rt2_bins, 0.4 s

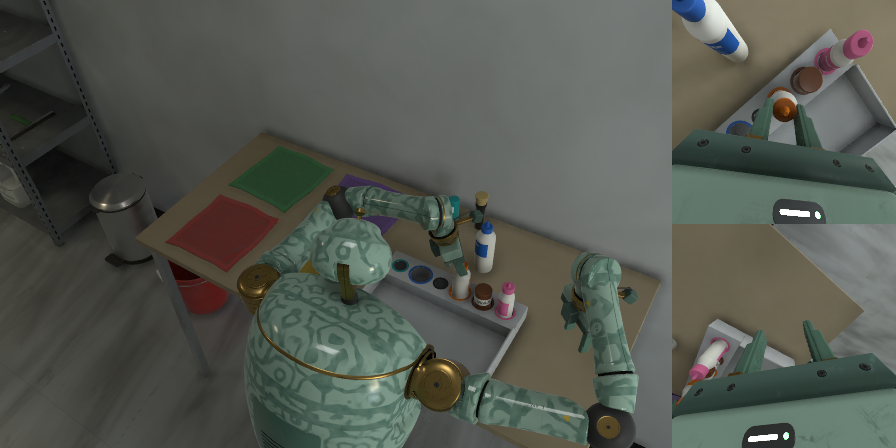R 418 -421 180, 0 0 -100, -67 -74 0, 52. L 497 -102 153, 22 -26 -94, -79 -61 -2, 29. Base. Camera -519 -545 1379, 56 45 -70, 57 -82 -8

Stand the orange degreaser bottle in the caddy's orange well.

0 128 128 128 128 128 128 134 128 128 130 127 129 128 124 128 128 128
